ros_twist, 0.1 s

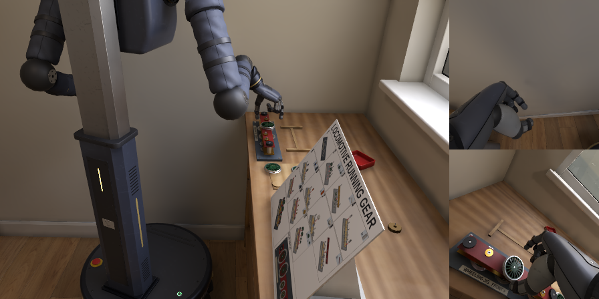R 333 -375 858, 1 -2 -100, 38 -92 2, 47, tips 15 5 125, 15 91 126, 6 43 74, -10 40 66, -22 39 59. L 203 317 749, 0 0 -100, -70 -72 0, 10, tips 15 -29 124, 15 -64 126, 6 -44 74, -10 -40 66, -22 -39 59. Base. Camera -894 -719 1418, 80 34 -49, 40 -92 1

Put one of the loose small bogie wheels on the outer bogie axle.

right_twist: {linear: {x: 0.000, y: 0.000, z: 0.000}, angular: {x: 0.00, y: 0.00, z: 0.00}}
right_gripper: {position: 0.069}
right_thumb: {thumb_x: 0.000, thumb_y: -0.044, thumb_z: -0.004}
right_index: {index_x: -0.001, index_y: 0.033, index_z: -0.008}
right_middle: {middle_x: 0.000, middle_y: 0.000, middle_z: 0.000}
right_ring: {ring_x: 0.000, ring_y: 0.000, ring_z: 0.000}
right_little: {little_x: 0.000, little_y: 0.000, little_z: 0.000}
left_twist: {linear: {x: 0.000, y: 0.000, z: 0.000}, angular: {x: 0.00, y: 0.00, z: 0.00}}
left_gripper: {position: 0.010}
left_thumb: {thumb_x: 0.000, thumb_y: 0.000, thumb_z: 0.000}
left_index: {index_x: 0.000, index_y: 0.000, index_z: 0.000}
left_middle: {middle_x: 0.000, middle_y: 0.000, middle_z: 0.000}
left_ring: {ring_x: 0.000, ring_y: 0.000, ring_z: 0.000}
left_little: {little_x: 0.000, little_y: 0.000, little_z: 0.000}
cmd_vel: {linear: {x: 0.000, y: 0.000}, angular: {z: 0.00}}
